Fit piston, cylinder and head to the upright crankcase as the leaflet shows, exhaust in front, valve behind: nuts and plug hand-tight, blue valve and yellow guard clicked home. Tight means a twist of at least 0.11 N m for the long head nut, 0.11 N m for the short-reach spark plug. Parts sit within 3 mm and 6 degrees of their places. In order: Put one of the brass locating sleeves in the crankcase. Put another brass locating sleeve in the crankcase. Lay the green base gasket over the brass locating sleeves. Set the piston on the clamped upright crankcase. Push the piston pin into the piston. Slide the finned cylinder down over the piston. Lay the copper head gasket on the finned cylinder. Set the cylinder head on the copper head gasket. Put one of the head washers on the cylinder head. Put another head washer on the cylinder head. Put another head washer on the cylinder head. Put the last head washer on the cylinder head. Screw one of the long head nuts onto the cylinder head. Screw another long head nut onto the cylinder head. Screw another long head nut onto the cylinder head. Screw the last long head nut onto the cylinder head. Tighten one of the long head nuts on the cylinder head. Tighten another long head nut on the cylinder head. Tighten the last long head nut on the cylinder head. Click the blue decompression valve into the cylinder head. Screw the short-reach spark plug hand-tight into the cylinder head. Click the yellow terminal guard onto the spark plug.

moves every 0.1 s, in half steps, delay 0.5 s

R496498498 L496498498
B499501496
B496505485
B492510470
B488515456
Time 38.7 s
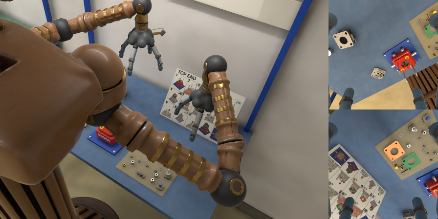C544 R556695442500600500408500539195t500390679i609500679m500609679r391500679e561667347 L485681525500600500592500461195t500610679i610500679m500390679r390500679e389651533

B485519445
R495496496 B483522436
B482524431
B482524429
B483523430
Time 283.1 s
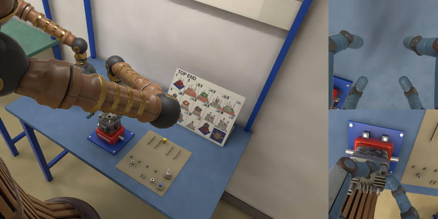C544 R461728479500600500540500408021t500479679i646500658m500521679r356500660e510634390 L406747542500600500437500577101t500560679i561500679m500440679r440500679e318619544

Rt500501500m500494499
Rm500498499
Rt500506496i498500502m500491494r497500498
Rt500513493i493500506m500483489r501500501
R499500498500504500500t500516490m500478486r506500504
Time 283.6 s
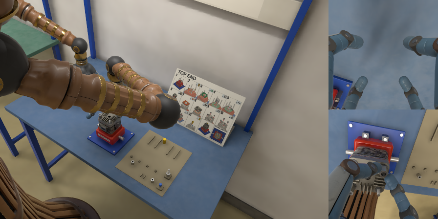C544 R461729479499600500540500408015t500483679i646500658m500517680r357500661e510635390 L406747542500600500437500577101t500560679i561500679m500440679r440500679e318619544

R499498498500528500500i492500506r508500506
R500498497500554500500i492500506r508500506
R500498497500578500500t500514492i492500506r508500505
R500496497500596497500i492500505r508500505
R499498496500606497500i492500505r508500505
R499498496500608500500i492500505r508500505
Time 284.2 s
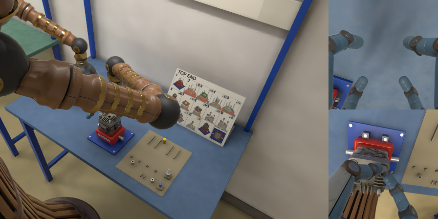C544 R461729479499600500539500408008t500486678i641500662m500514678r359500662e510635390 L406747542500600500437500577101t500560679i561500679m500440679r440500679e318619544

R499498496500608500500i492500505r508500505
R499498496500608500500i492500504r507500504
R499498496500610500500
R499498496499614498500
R499498496499614498500i496500502r502500501
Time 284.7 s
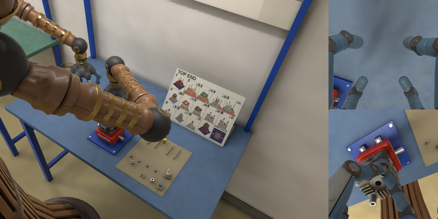C544 R461729480500600500473500404006t500487678i630500670m500512678r371500670e503647384 L406747542500600500437500577101t500560679i561500679m500440679r440500679e318619544

R499500496499614498500
R498498494500614500500
R498498494500614500500
R498500497499612498500
R498498497499610498500m503479487r501500500
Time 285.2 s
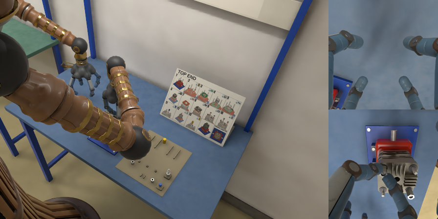C544 R461729480499600500401499487008t500486678i619500676m499513678r380500676e488662378 L406747542500600500437500577101t500560679i561500679m500440679r440500679e318619544

R496498495499608498500e452518505
R496498495499606498500
R496498495500604500500r502500500
R496498495502602499500
R496498495500602497500e476506508
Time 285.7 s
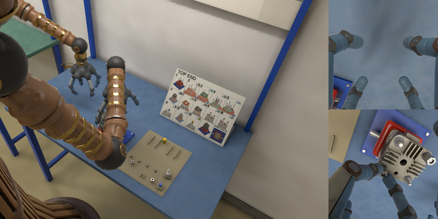C544 R461729480499600500444499583008t500486678i616500677m498514678r382500676e468674376 L406747542500600500437500577101t500560679i561500679m500440679r440500679e318619544

R496498498500602500500
R496498498500600500500m498479487
R496498498500592500500
R496498498500584500500m496480487
R497498500502572499500
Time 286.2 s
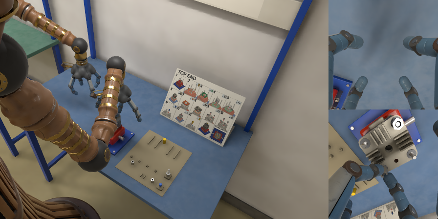C544 R461729479499600500541500591005t500488677i616500677m501513678r385500677e455679377 L406747542500600500437500577101t500560679i561500679m500440679r440500679e318619544

R497498500502558499500m493480487
R497498500502536499500
hold
Rm492478487
hold
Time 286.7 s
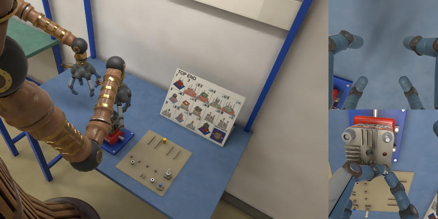C544 R461729479499600500597501522005t500488677i616500677m505513678r385500677e449680378 L406747542500600500437500577101t500560679i561500679m500440679r440500679e318619544

Rt501511494m493481489
Rt500505498m497491496
Rt500499500m500500499
Rm500501500
Rt500498499m500501499
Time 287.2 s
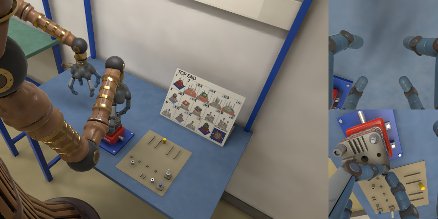C544 R461729479500600500600500493007t500487678i616500677m504514679r385500677e447681378 L406747542500600500437500577101t500560679i561500679m500440679r440500679e318619544

Rt500498499m500502499
Rt500496499i502500499m499504499r498500499
Rm499504500
Rt500498501i508500496r492500496
Rt500499501i517500490m498501500r485500492
Rt500499501i517500490m497500500r478500487
Ri516500489m497500500
